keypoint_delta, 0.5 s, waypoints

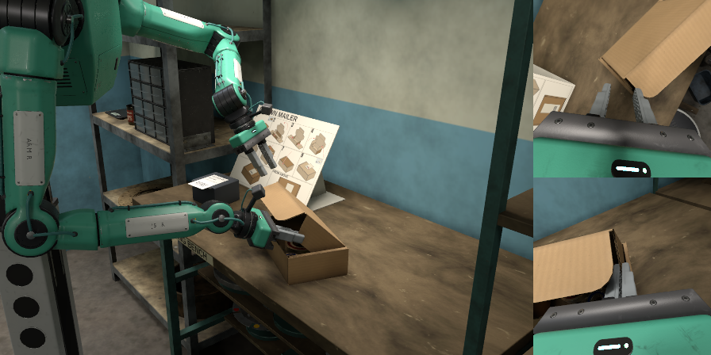R 66 550 1075, 89 38 24, 25 3 -97, 2. L -5 453 1300, 47 87 -14, -57 18 -80, 36. Base. Camera 669, -1 35 94, 100 1 0

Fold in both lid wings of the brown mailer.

R500500500502502496500501505 L589489416329518527441544506 B500500500
